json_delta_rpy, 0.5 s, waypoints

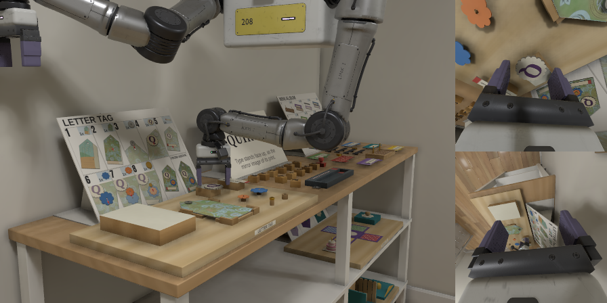R 610 -315 403, 0 0 -100, 0 -100 0, 94. L 123 -158 69, 0 0 -100, 64 -77 0, 70. Base. Camera 1193 627 384, -81 -56 -17, -57 82 0

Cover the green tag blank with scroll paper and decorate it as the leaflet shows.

{"right": {"position": {"x": 0.0, "y": 0.0, "z": -0.1}}, "left": {"position": {"x": -0.3, "y": -0.1, "z": -9.1}, "rotation": {"roll": -0.4, "pitch": 0.4, "yaw": 0.0}, "grip": 0.32}, "base": {"forward": -0.1, "left": 0.0, "turn_left": 0.0}}
